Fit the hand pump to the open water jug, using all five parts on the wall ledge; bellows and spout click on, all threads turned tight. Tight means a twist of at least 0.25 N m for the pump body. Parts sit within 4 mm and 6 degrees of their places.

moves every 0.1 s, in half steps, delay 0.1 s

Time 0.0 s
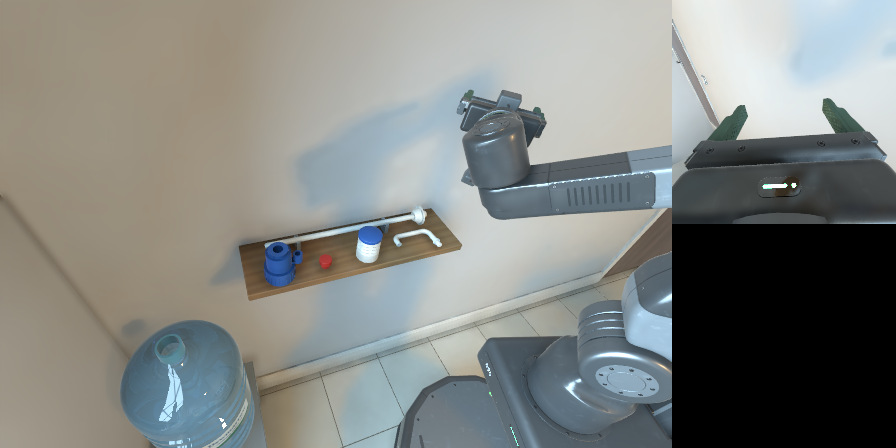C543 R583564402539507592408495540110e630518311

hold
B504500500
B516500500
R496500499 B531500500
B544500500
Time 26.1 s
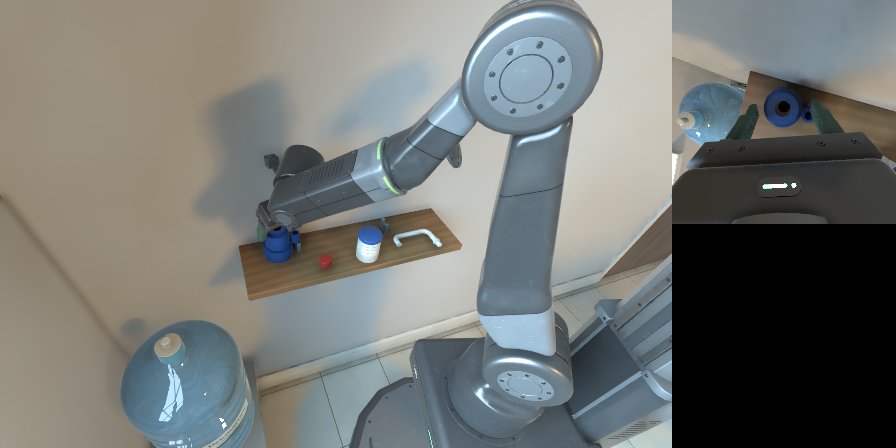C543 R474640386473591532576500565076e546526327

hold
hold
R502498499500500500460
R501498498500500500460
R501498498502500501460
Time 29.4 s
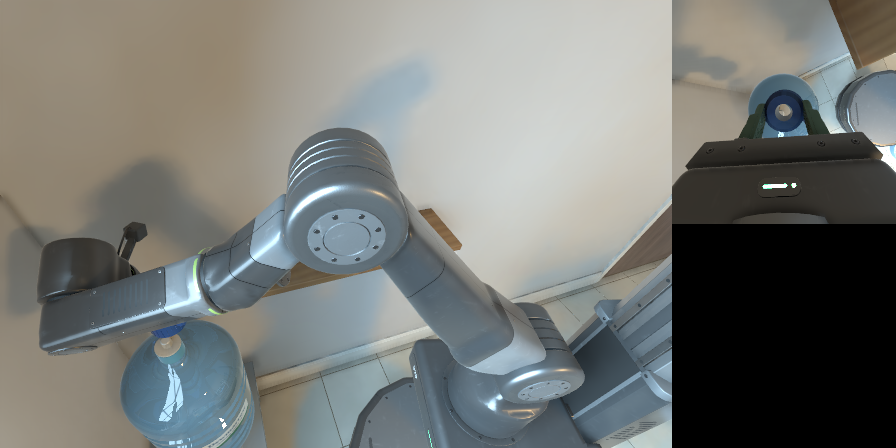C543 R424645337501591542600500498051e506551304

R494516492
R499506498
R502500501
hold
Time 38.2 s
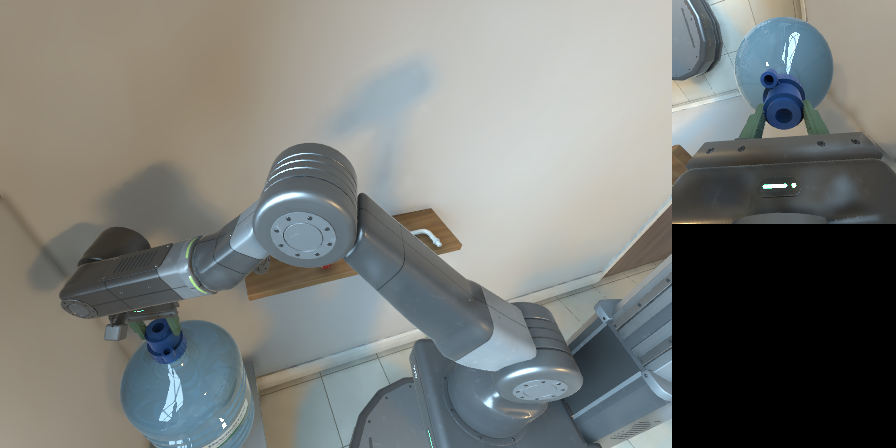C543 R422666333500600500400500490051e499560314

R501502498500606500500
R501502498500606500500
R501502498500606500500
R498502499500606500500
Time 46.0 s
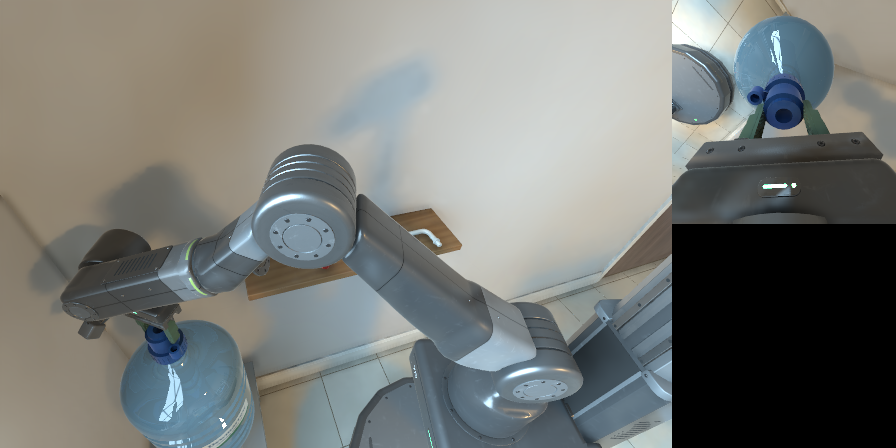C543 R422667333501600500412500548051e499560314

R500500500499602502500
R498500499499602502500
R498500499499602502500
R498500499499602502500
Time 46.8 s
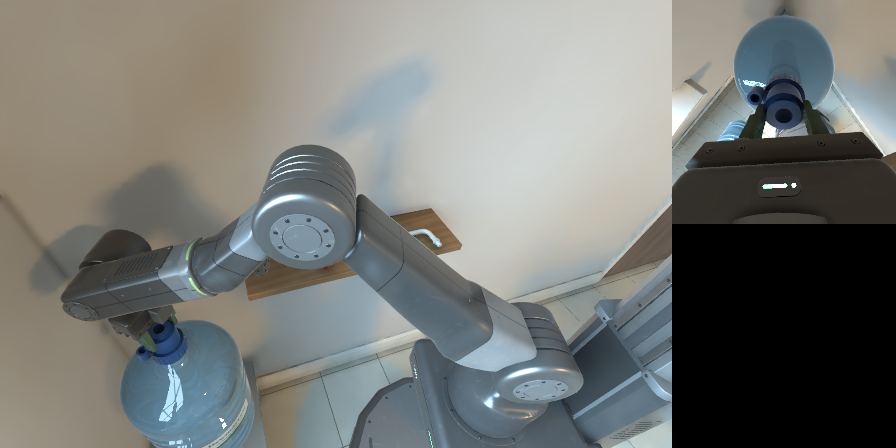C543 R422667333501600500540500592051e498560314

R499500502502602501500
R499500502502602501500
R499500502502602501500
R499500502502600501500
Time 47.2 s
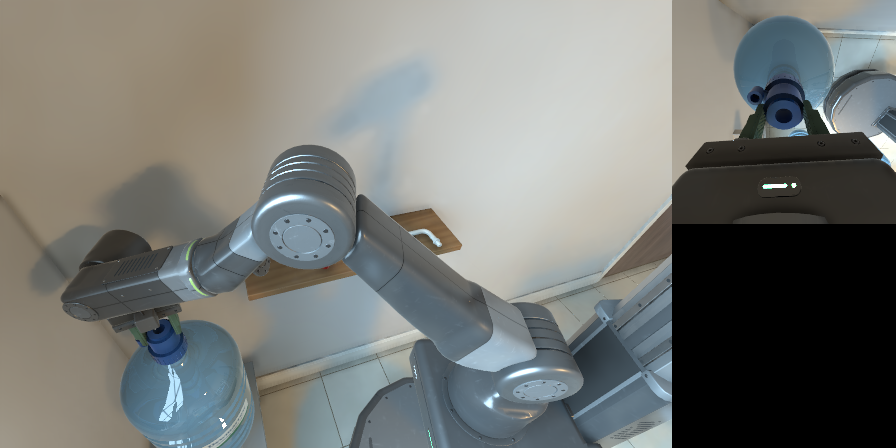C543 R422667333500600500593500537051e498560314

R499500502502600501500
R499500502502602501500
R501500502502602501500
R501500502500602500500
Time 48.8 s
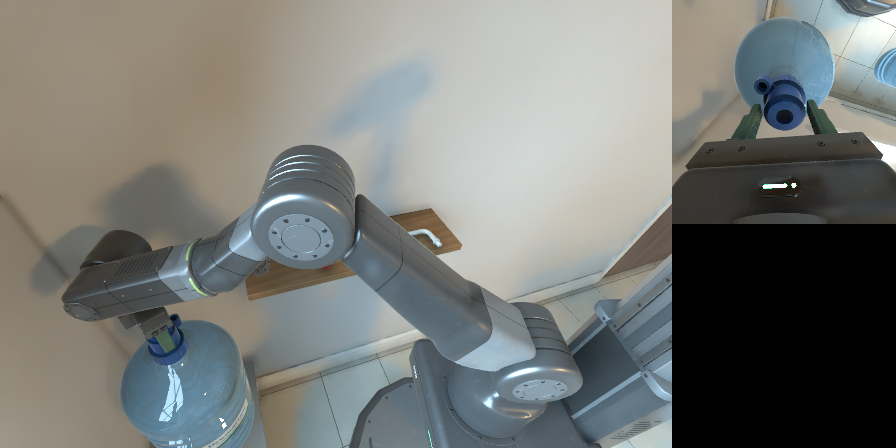C543 R422668333500600500580500441065e498560314

R500498500500398500500
R502500499500398500500
R502498499500398500500
R502498501500398500500
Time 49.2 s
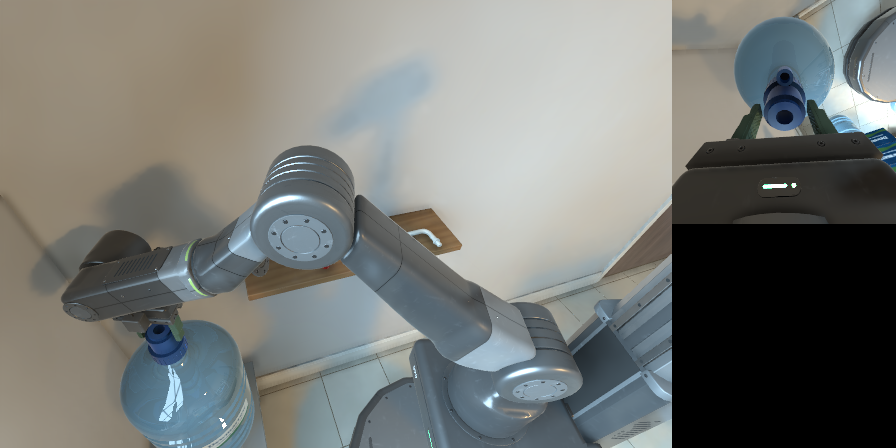C543 R421668333500600500599500515065e498560314

R502498501500398500500
R502498499500398500500
R502498499500398500500
R502498499500398500500
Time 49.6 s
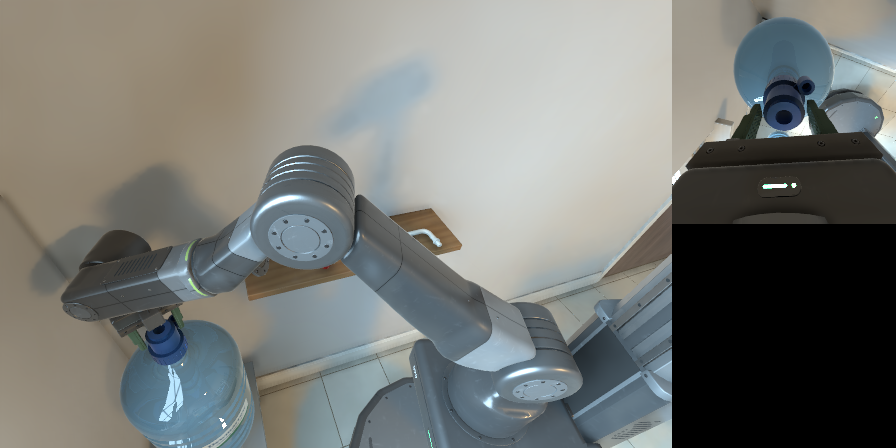C543 R422668333500600500567500575065e498560314

R502498501500398500500
R502498501500398500500
R500500500500398500500
R501500498500398500500
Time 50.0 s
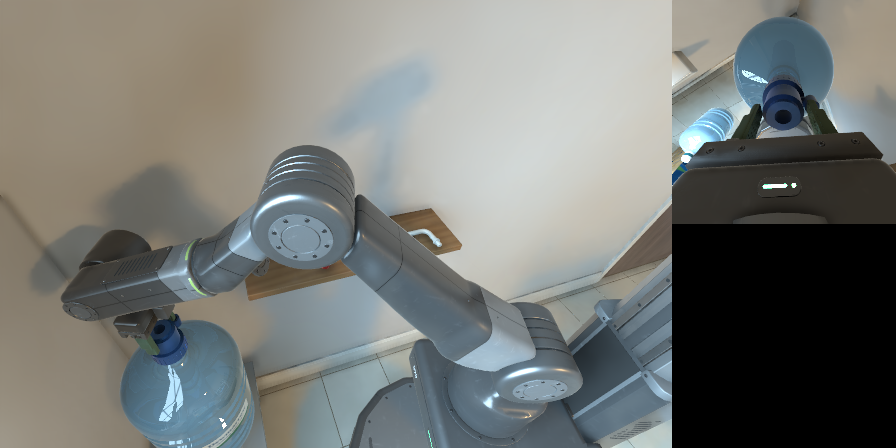C543 R421668333500600500484500599065e498560314

R502498499499398502500
R502498499499400502500
R502498501502400501500
R502498501502398501500
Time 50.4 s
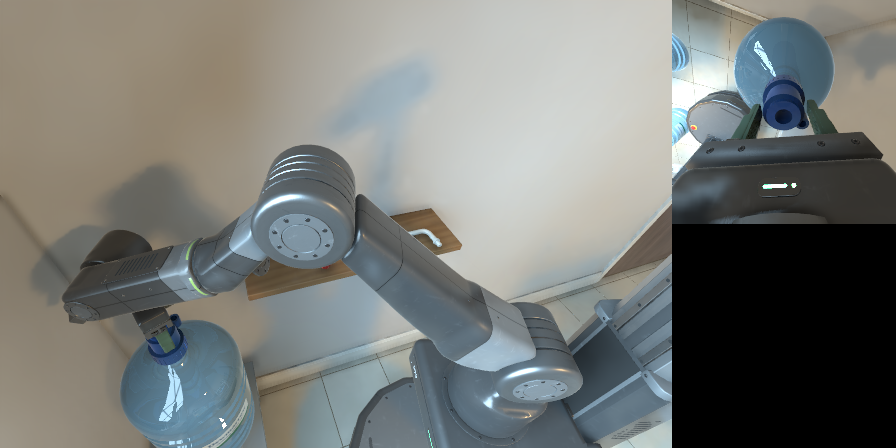C543 R421668333500600500420500559065e498560314

R502498499500398500500
R500498500500398500500
R500498500500398500500
R502498499500398500500
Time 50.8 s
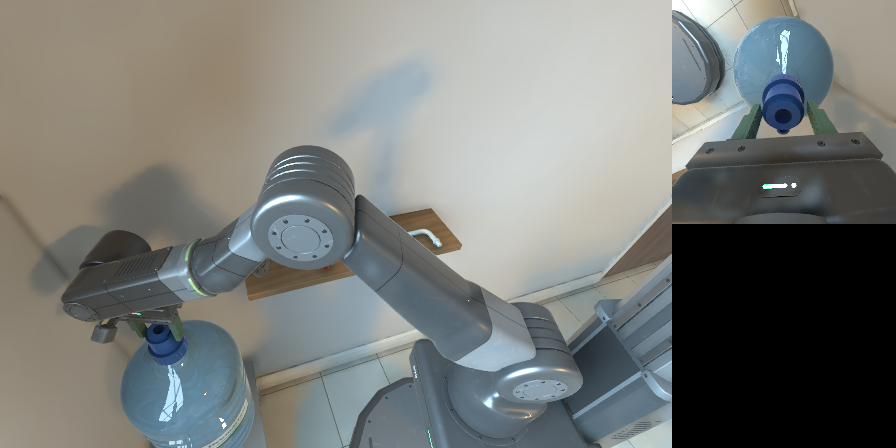C543 R421668333500600500400500495065e498560314

R502498499500398500500
R502498501500398500500
R502498501500406500500
R502498499499442502500
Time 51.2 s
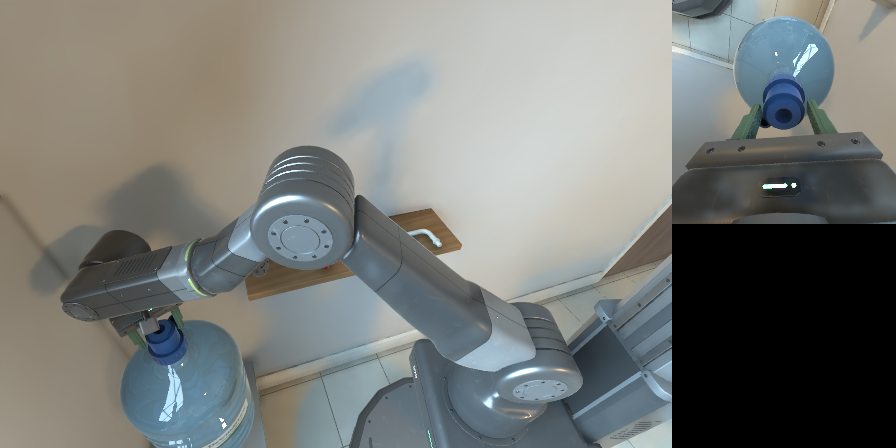C543 R421668333501600500439500421065e498560314

R502498499499480502500
hold
R500500500502500501460
R500500500502500501460
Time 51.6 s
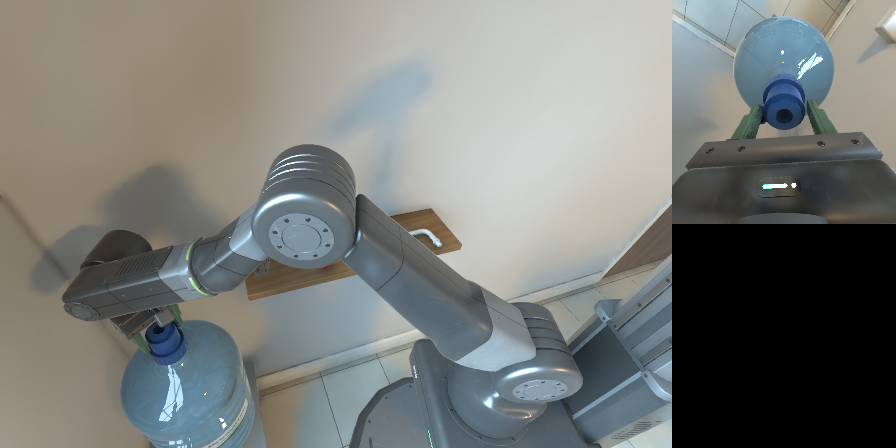C543 R421668333500600500447500415065e498560314

R502498499500502500460
hold
R502498501500500500460
R502498501500500500490
R502498501500500500490
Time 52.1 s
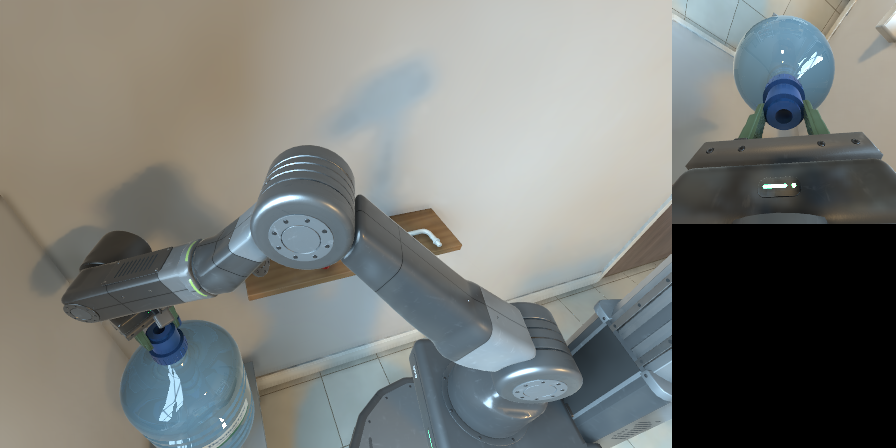C543 R421668333500600500446500416051e498560314

R502498501500500500490
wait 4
R502498501500544500500
R502498501500588500500
R502498501500600500500
R502498499500600500500
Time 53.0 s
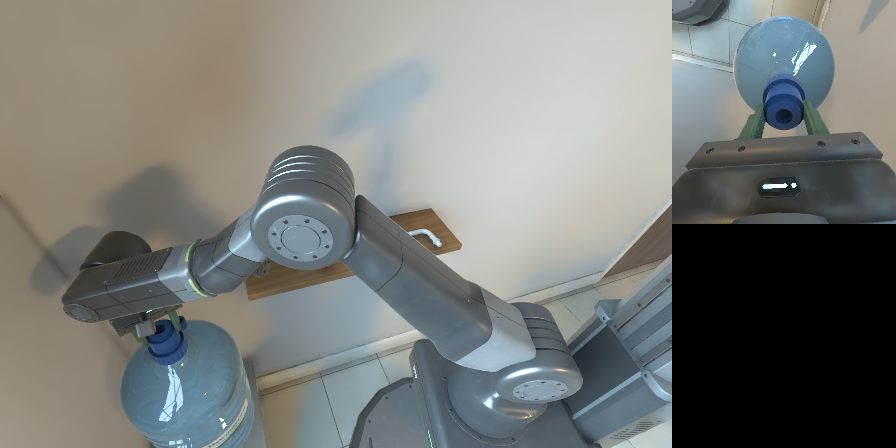C543 R422668333500600500411500454051e498560314

R502498499500602500500
R501498498499602502500
R500498500499602502500
R500498500499602502500
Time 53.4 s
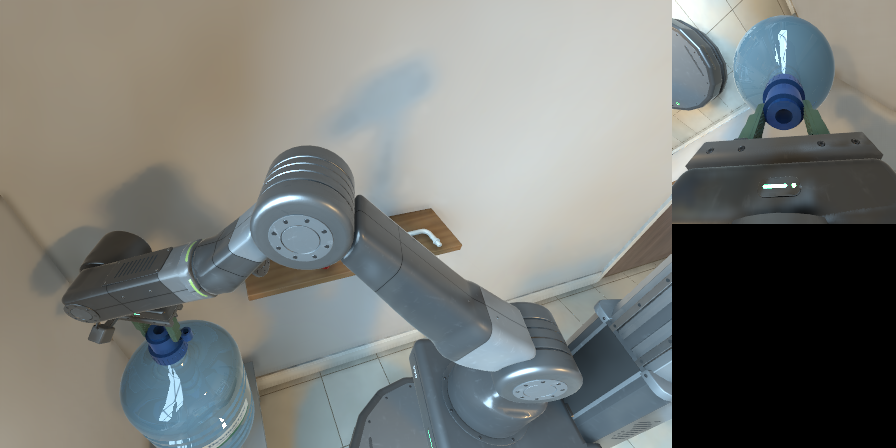C543 R422668333500600500405500530051e498560314

R500498500499602502500
R500498500499602502500
R500498500499602502500
R500498500499602502500
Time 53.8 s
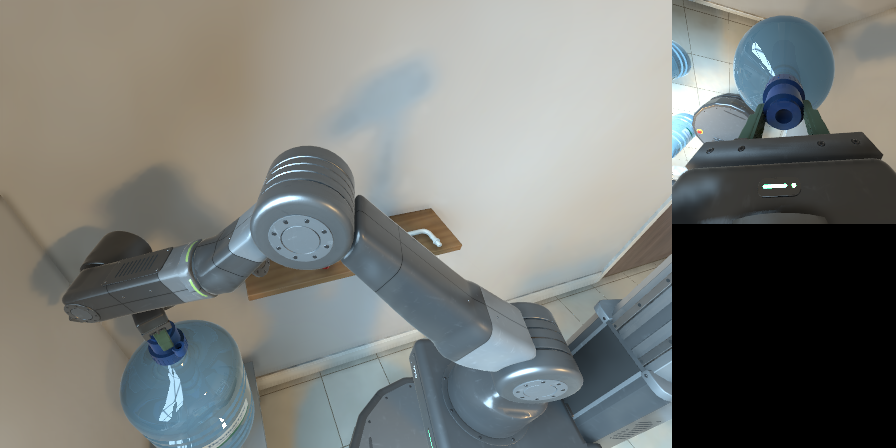C543 R422668333500600500454500589051e498560314

R500498500499602502500
R498498499499602502500
R498498499499602502500
R500498500499602502500
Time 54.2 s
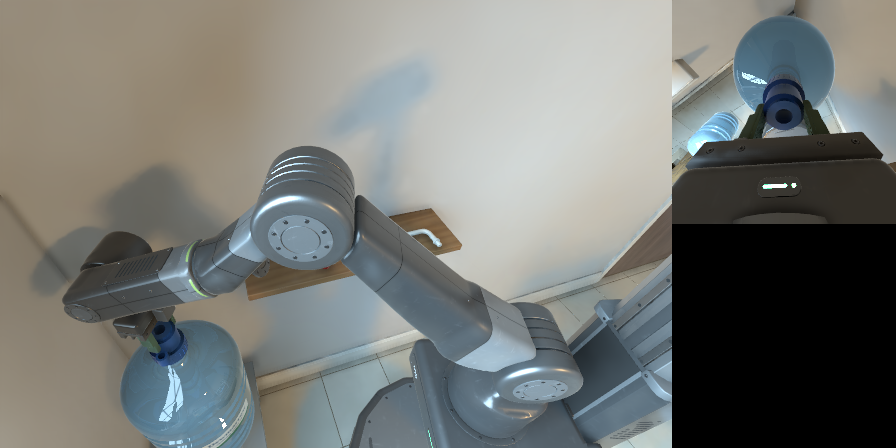C543 R422668333500600500521500598051e498560314

R499498502500602500500
R499498502500602500500
R499498502502602501500
R499498502502602501500
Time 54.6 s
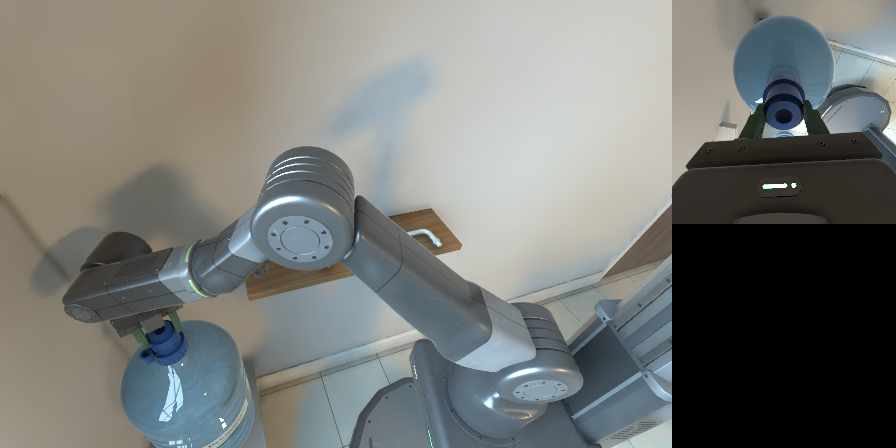C543 R422668333500600500589500546051e498560314

R499498502502600501500
R499498502502600501500
R499498502500602500500
R501498502500602500500
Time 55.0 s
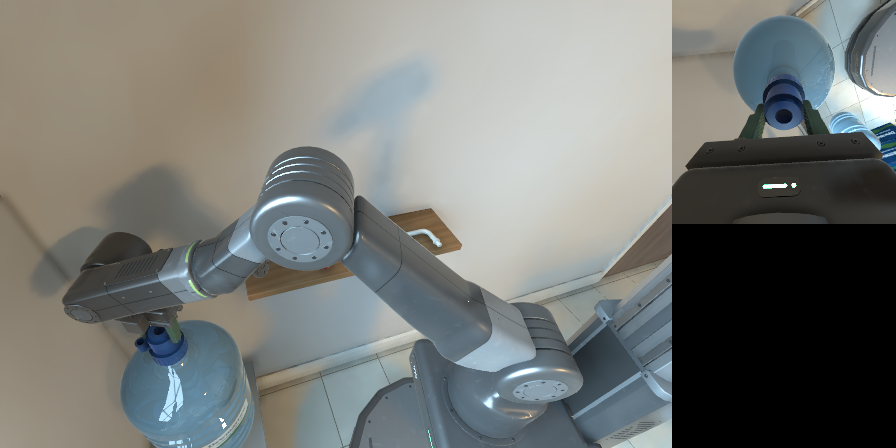C543 R422668333500600500595500470051e498561314

R501498502500602500500
R501498502500602500500
R501498502500602500500
R501498502500596500514
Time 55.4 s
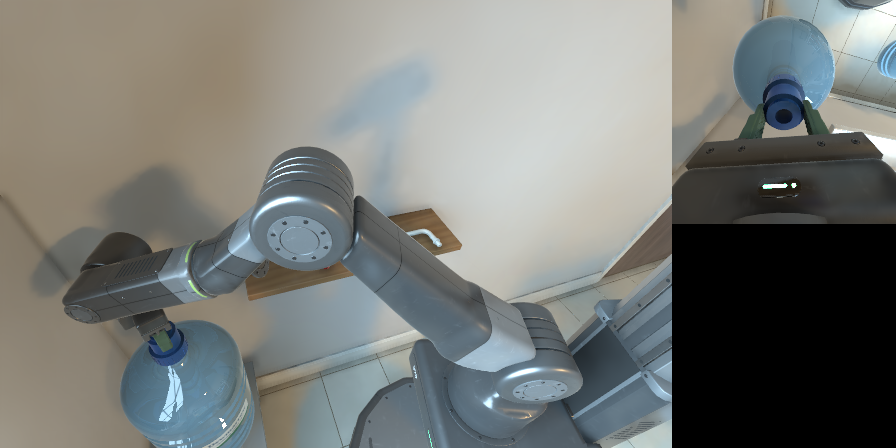C543 R421669333500600500546500411051e498561314

R501498502500558500500
R502498501500520500500
hold
R502498501
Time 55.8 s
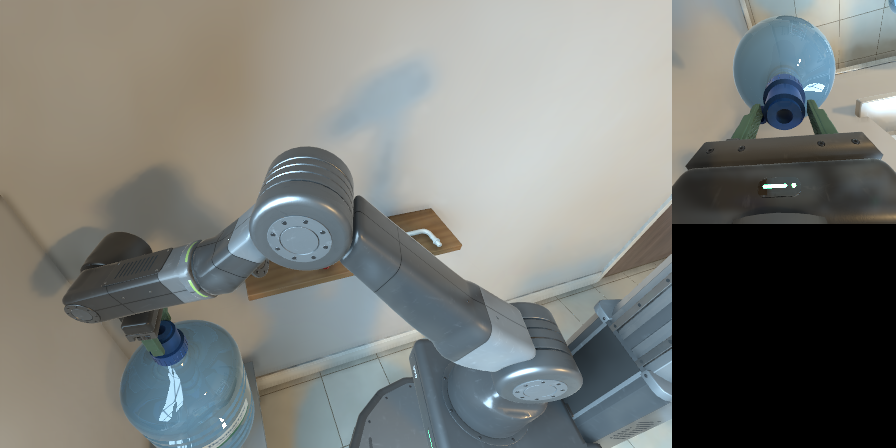C543 R421668333500600500521500402065e498561314

hold
R502498499500492500500
R502498499500456500500
R502498501500416500500
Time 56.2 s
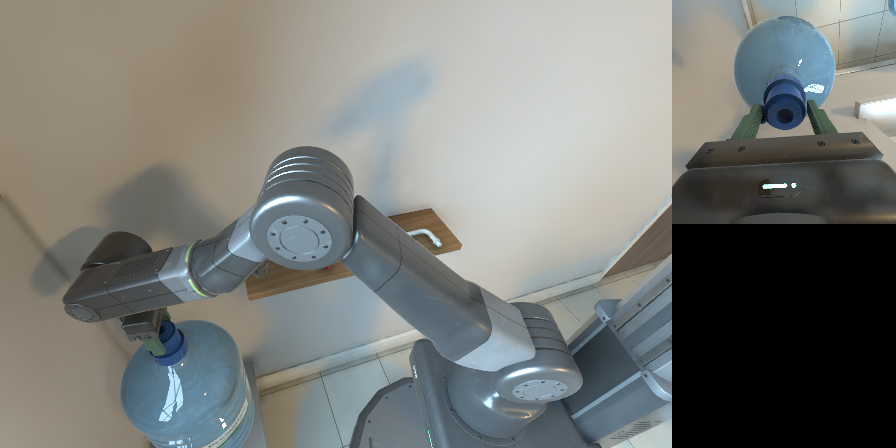C543 R422668333500600500528500404065e498561314

R502498501500400500500
R502500499500400500500
R502498499500398500500
R500498500500398500500
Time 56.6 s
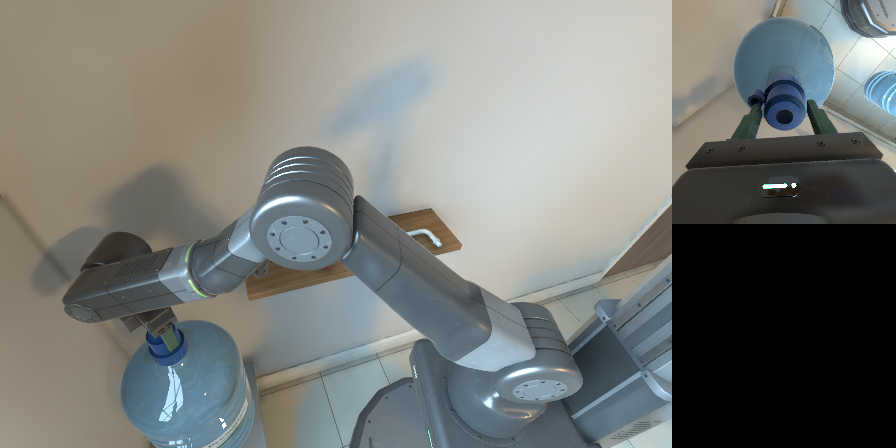C543 R422668333500600500591500458065e498561314

R500498500500398500500
R502500499500398500500
R502498499500398500500
R502498501500398500500
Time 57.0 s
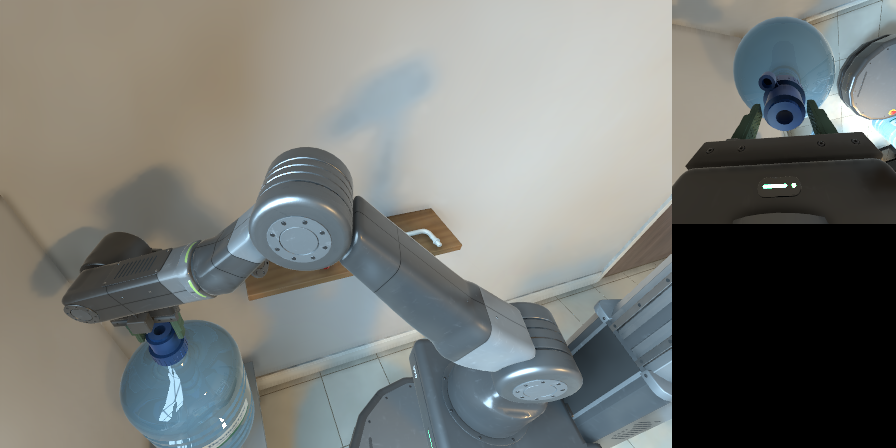C543 R421669333500600500597500525065e498561314

R502498501500398500500
R502498499500398500500
R502498499500398500500
R502498499500398500500
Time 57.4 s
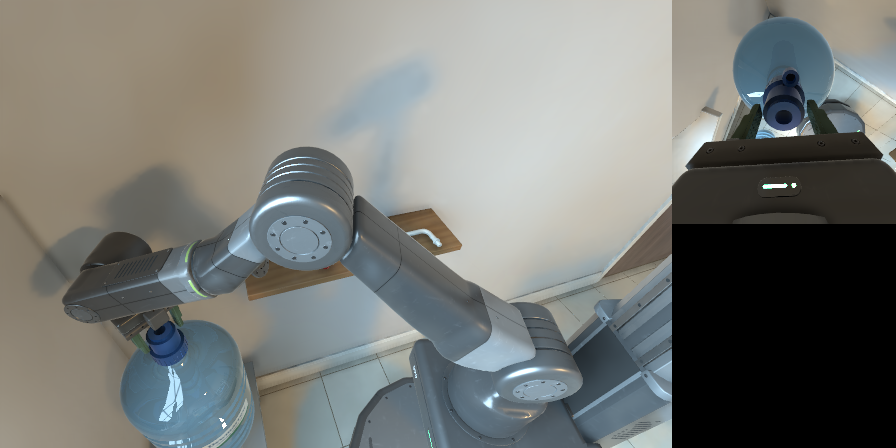C543 R422668333500600500542500591065e498561314

R500498500500400500500
R500498500500400500500
R502498501500398500500
R502498499500398500500
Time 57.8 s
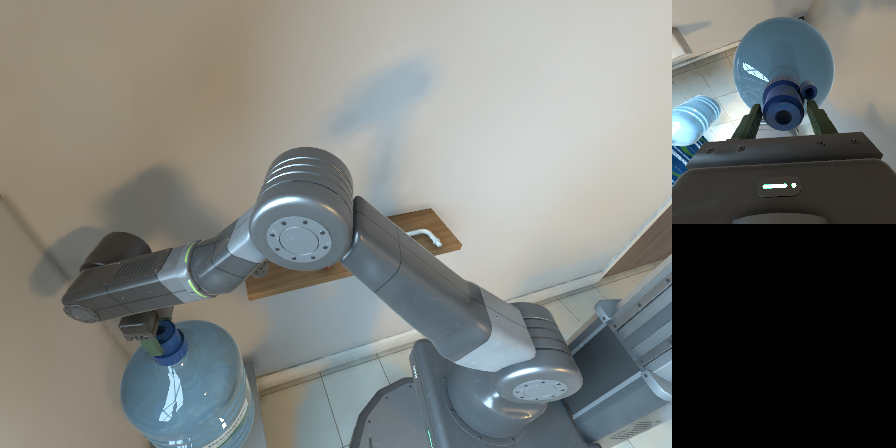C543 R421668333500600500475500597065e498561314

R502498499500398500500
R502500499500398500500
R502500501500398500500
R502498501500398500500
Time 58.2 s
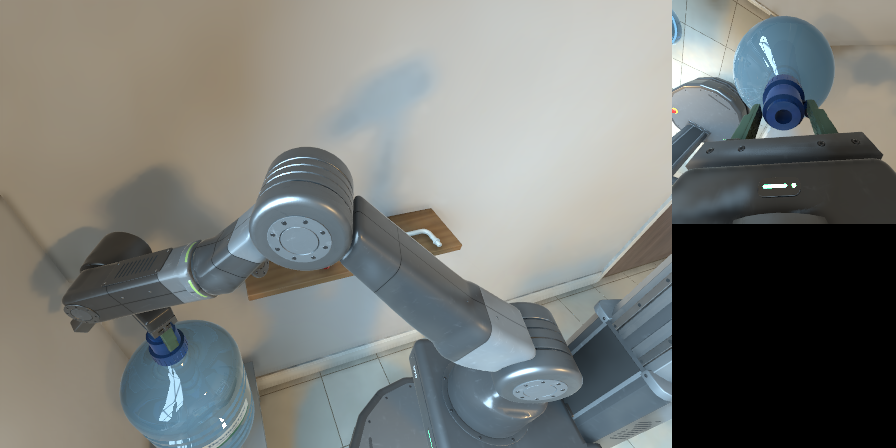C543 R422669333500600500414500551065e498561314

R502498501499398502500
R502498499499398502500
R501498498502398501500
R500498500502398501500
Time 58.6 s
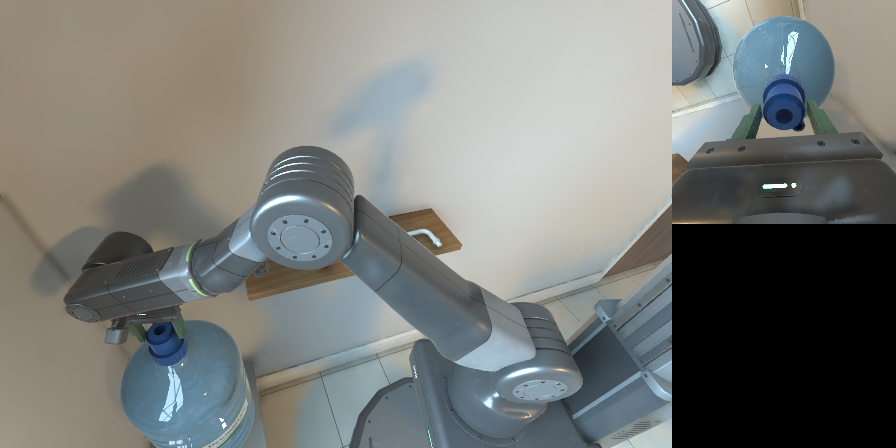C543 R422669333500600500403500475065e498560314

R502498501500398500500
R502498501500406500500
R501498498500442500500
hold
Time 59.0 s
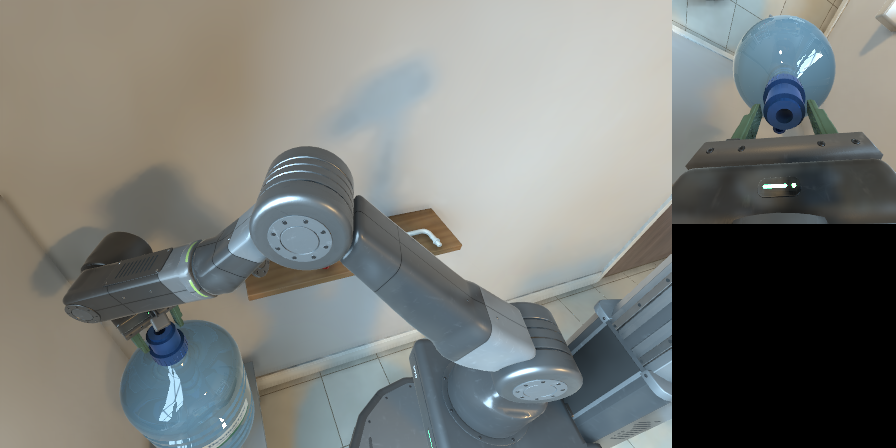C543 R421668333500600500443500418065e498561314

R502498499500498500500
R502498501500500500460
R502498501500500500460
R502498501500500500460
hold
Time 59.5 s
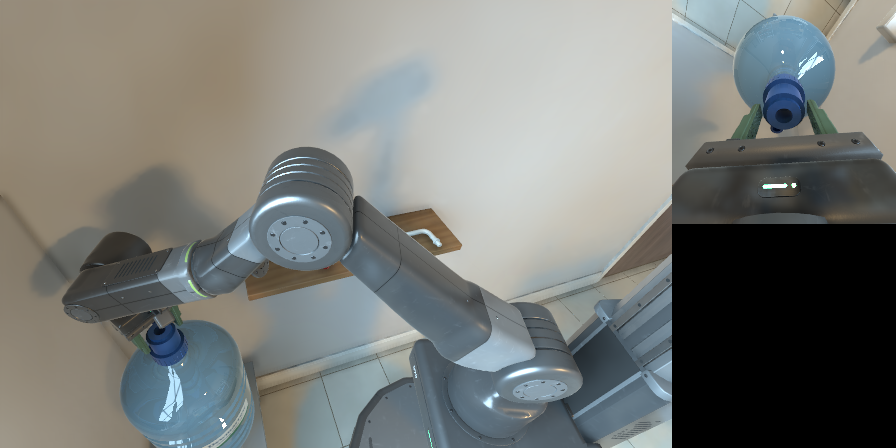C543 R421668333500600500446500416061e498561314

R502498499500500500460
R502498499500500500490
R502498499500508500490
R502498499500546500490
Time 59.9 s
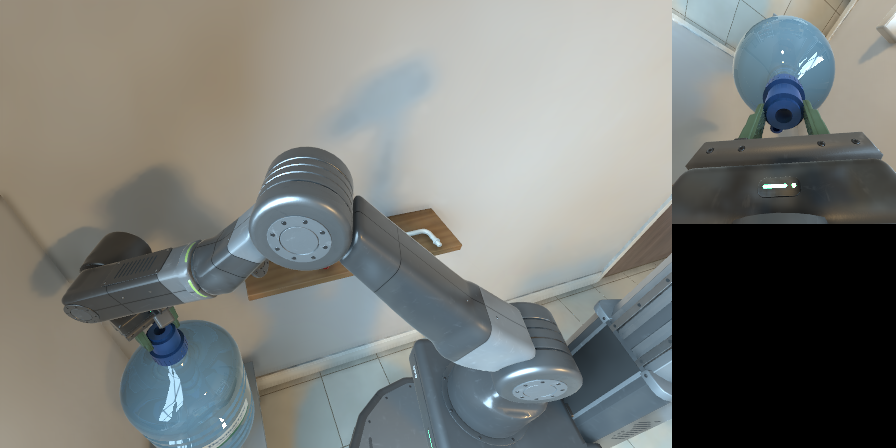C543 R421668333500600500446500416051e498561314

R502498501500586500500
R502498499500602500500
R502498499500604500500
R502498499500604500500
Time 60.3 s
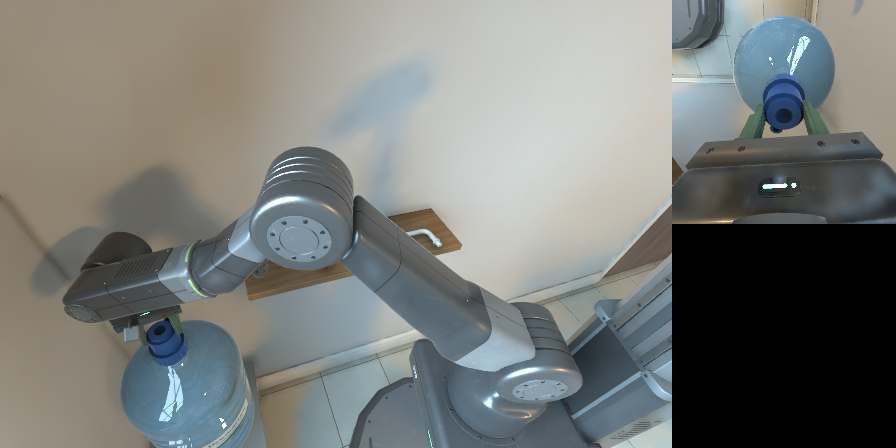C543 R422669333500600500406500465051e498561314

R501500498500606500500
R501498498500606500500
R501498498500604500500
R500498500500604500500
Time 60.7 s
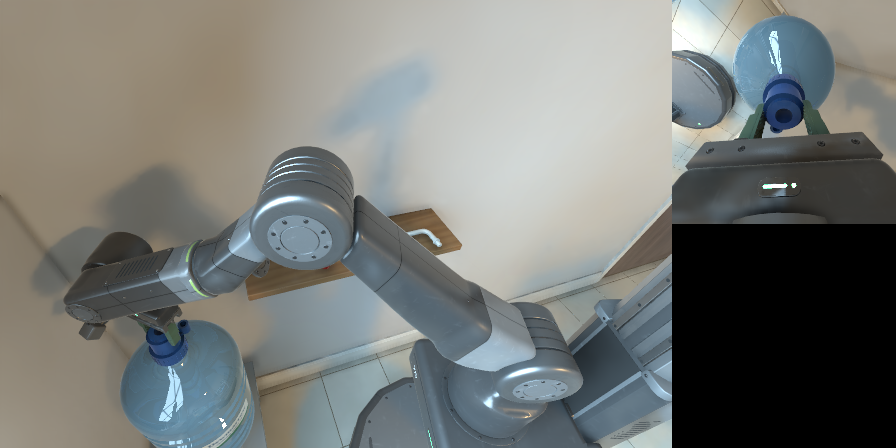C543 R422669333500600500415500552051e498561314

R500500500500606500500
R498500499500606500500
R498500499500606500500
R498500499500606500500
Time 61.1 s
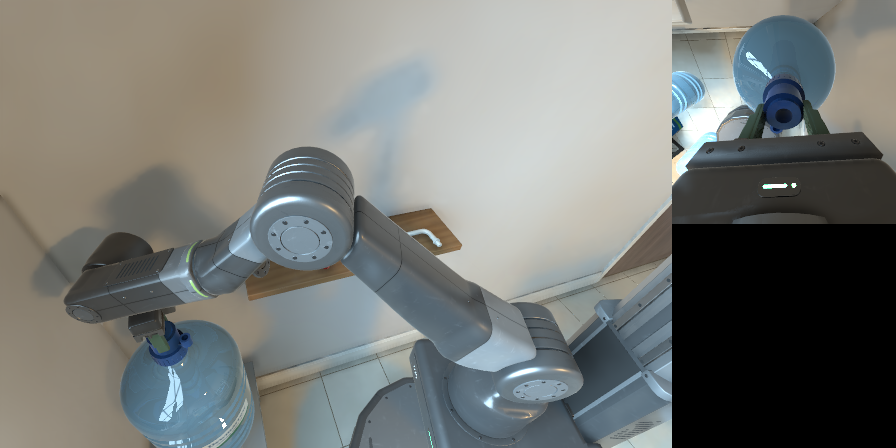C543 R422669333500600500470500595051e498561314

R498498499500598500500
R498498499500560500500
hold
hold
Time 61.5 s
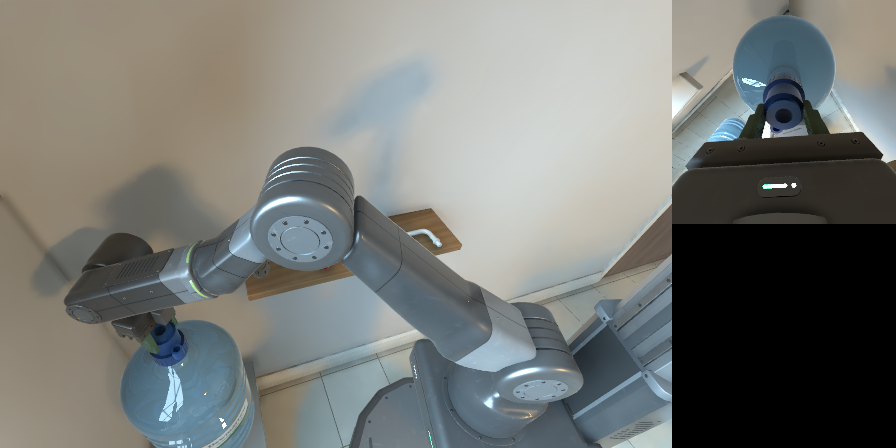C543 R422669333500600500524500597051e498561314

hold
R498498501502508501515
hold
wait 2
R502498499500502500500
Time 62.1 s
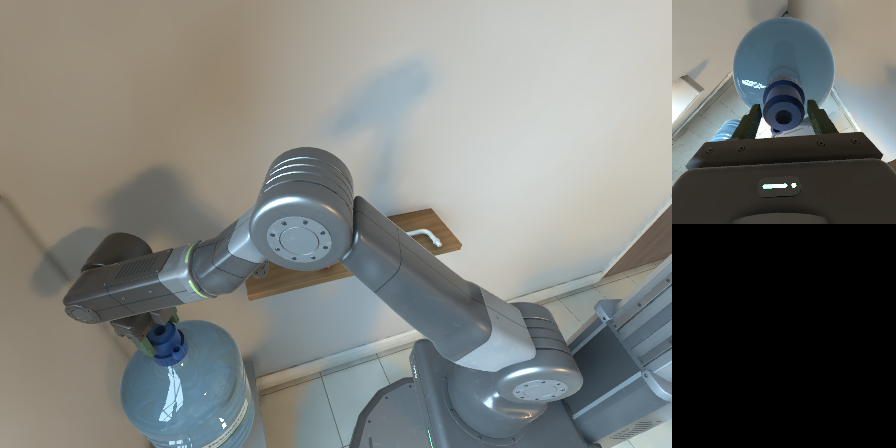C543 R421669333500600500526500597066e498561314

hold
hold
R504478501
R510456503499500502479
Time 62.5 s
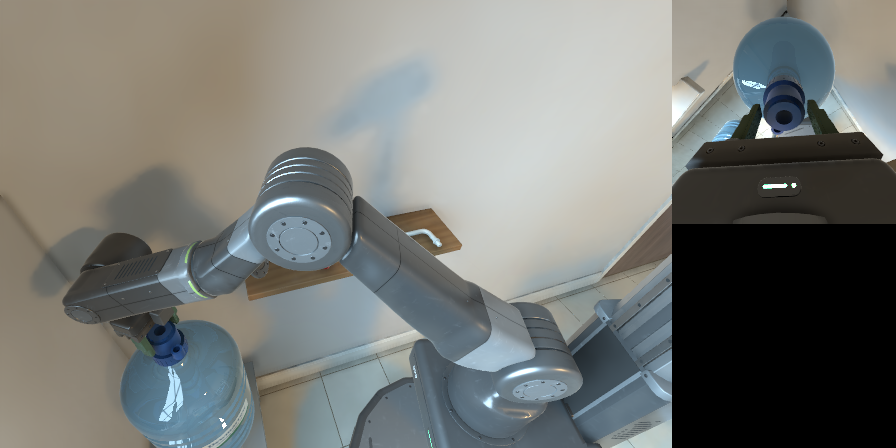C543 R421667333500600500526500596066e498560314

R535450515503502505500
R562458529504504507500
R579466536503504511500
R588474541503502511500
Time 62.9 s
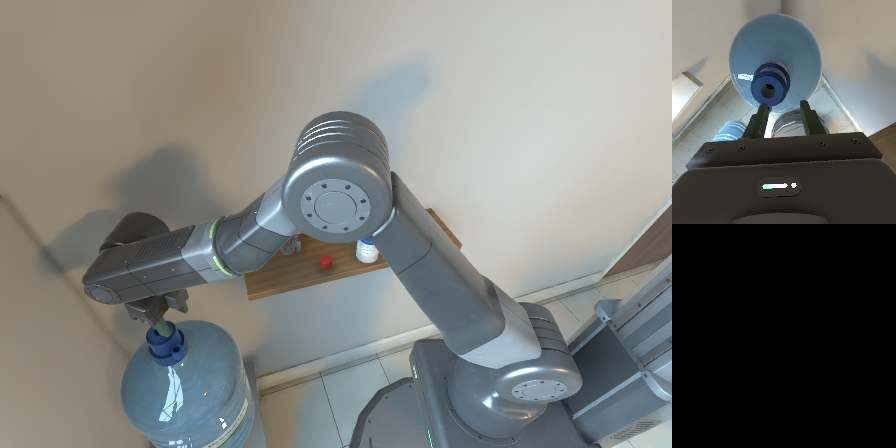C543 R433658339494600502529500596045e510547316

R590478542505504510500
R588478539505504510500
R588476539505504512500
R590476542505504512500
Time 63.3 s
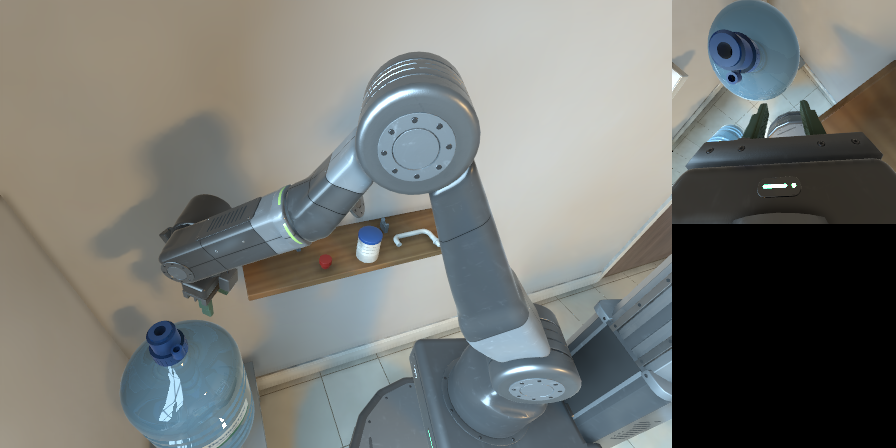C543 R450654347486599505531499595045e522537318

R590478542505504512500
R588478539505504512500
R588476539505504510500
R588476539505504510500
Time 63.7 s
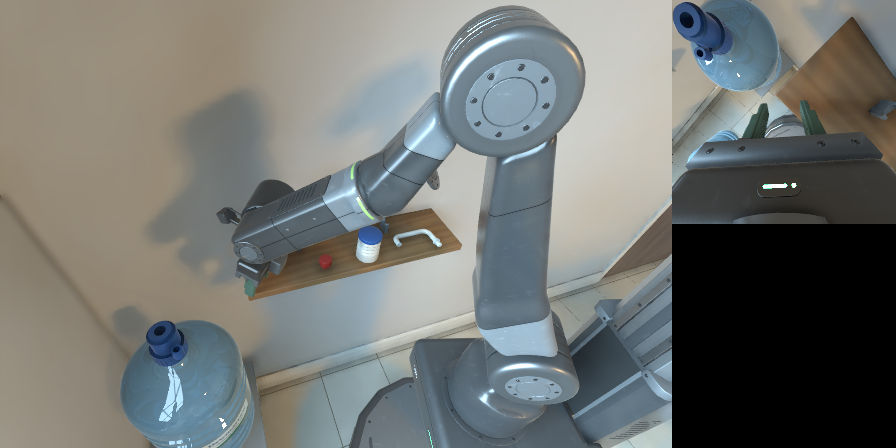C543 R470649356477597509534499594045e540528320

R588478541505504512500
R590478542505504512500
R588476541505504512500
R587476539503504509500
